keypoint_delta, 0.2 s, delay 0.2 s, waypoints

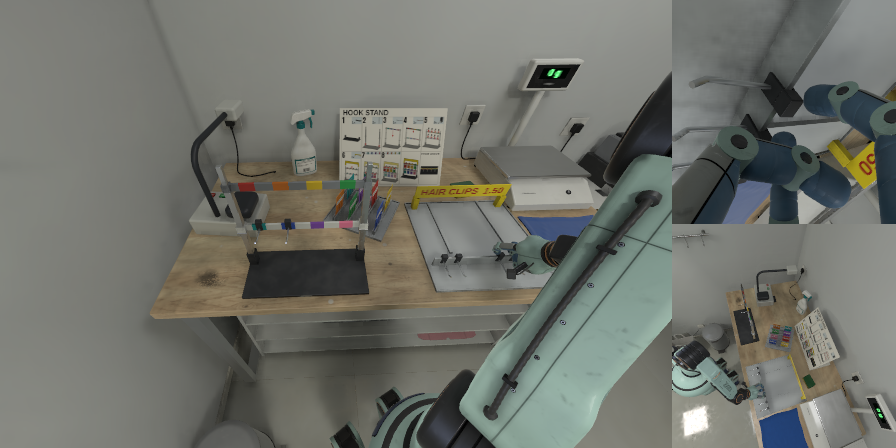R 489 566 438, -3 80 60, -2 -60 80, 34, tips 0 29 102, 19 11 147, -20 11 147. Base. Camera 626, 0 71 71, 100 0 0

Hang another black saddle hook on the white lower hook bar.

R500511505499502495499497502i501500501m500500500 B500500500
